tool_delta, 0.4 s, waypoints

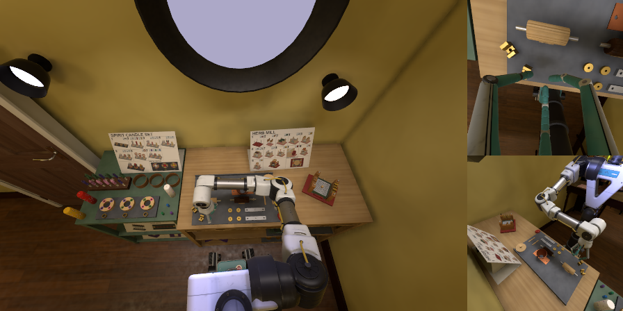R -141 1101 299, 1 100 0, 95 -1 -31, 32, tips 0 -36 199, 13 8 199, -13 8 199. Base. Camera 1184, 0 84 54, 100 0 0

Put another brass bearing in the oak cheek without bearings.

R479460523501500500499t500500500i500500499m500500500 B500500500
